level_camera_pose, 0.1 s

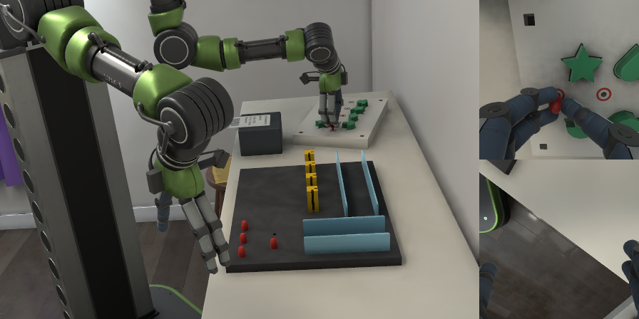R -128 482 756, 0 100 0, 63 0 -78, 126, tips 0 -75 146, 12 74 147, -12 74 147. L 187 599 1462, 0 100 -5, 50 5 86, 1, tips 0 10 145, 12 -10 146, -12 -7 146. Base. Camera 656, -4 42 90, 99 11 0
R468620439500600500563500422126t500500500i500500500m500500500 L547650616500600495550505586001t500500500i500500500m500500500 B500500500

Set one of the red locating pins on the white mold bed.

L547651615500600495550505586000t500493497i500508497m500504499
